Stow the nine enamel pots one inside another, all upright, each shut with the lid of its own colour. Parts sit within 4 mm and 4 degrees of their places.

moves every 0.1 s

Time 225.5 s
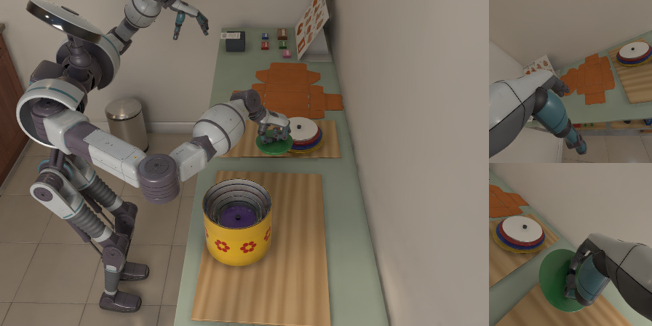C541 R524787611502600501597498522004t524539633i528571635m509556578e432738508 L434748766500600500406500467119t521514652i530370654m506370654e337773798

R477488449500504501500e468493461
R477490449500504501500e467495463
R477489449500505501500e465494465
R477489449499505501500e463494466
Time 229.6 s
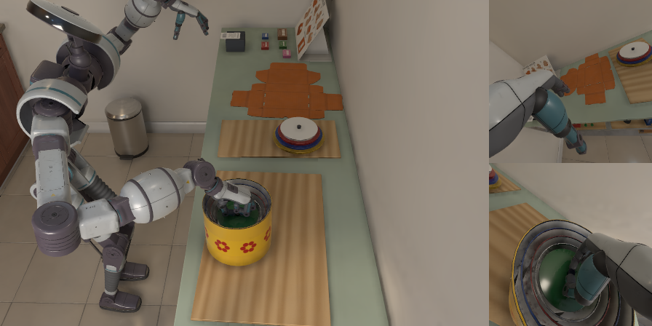C541 R490806535501600498600499500004t526539633i528571635m509556578e371740465 L434748766500600500406500467119t521514652i530370654m506370654e337773798

hold
hold
Rt501506497i501494497
R500497500t500501500i500499500
R500487500t500499500i500501500
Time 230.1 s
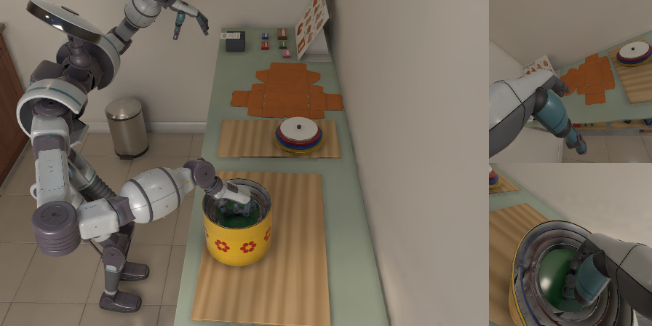C541 R490805535501600498600499500006t525538634i527572636m509556578e371740465 L434748766500600500406500467119t521514652i530370654m506370654e337773798

R500475500
R500461500t500499499i500501499
R500452501t500498500i499504500m500499504
R501453503t499496500i498508500m500499507e504486501
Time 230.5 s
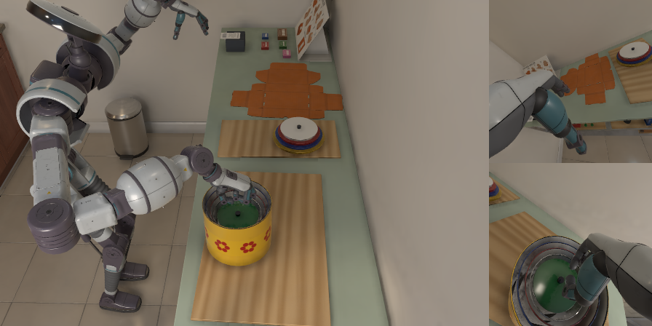C541 R490789535502600499600498500008t525536633i527575635m509555580e371737465 L434748766500600500406500467119t521514652i530370654m506370654e337773798

R503463506t499498500m500500507
R507474514500499500500t499500500m500500508
R512483523500498500500m500500507
R516491533500497501500m499499506
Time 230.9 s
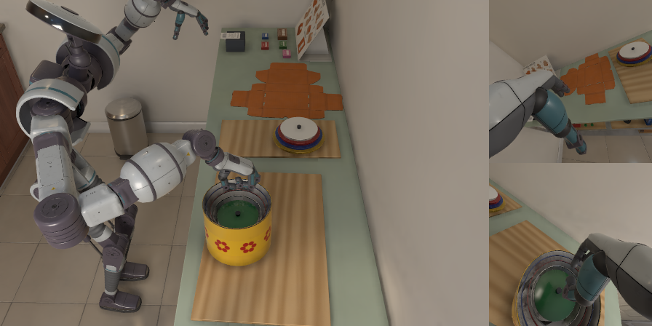C541 R493779542502600499600498502012t524535633i526581635m509555590e376733467 L434748766500600500406500467119t521514652i530370654m506370654e337773798

R520496542500496501500e540498516
R522500548500496500500m500500502e544499520
R523503551500496499500e544501522
R523508551500496500500e545504525
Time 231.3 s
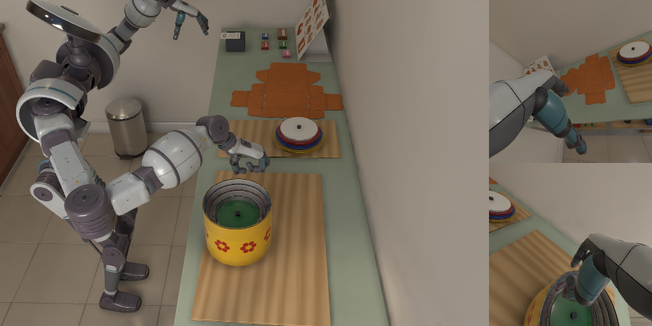C541 R502779562501600499600499508012t524535633i526581635m509554593e394733475 L434748766500600500406500467119t521514652i530370654m506370654e337773798

R523510551500495500500e544505527
R524511550500495500500e542505528
R523511551500495499500e540505530
R523512551501496499500e539506532
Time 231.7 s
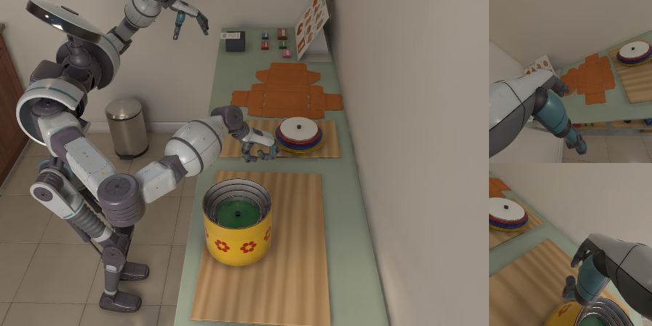C541 R511784583501600499599499515012t524535633i526581635m509554593e412735487 L434748766500600500406500467119t521514652i530370654m506370654e337773798

R523511551501496499500e537506533
R523513550500496500500e536508535
R523511550500496499500e534507537
R523512550500496499500e532507538
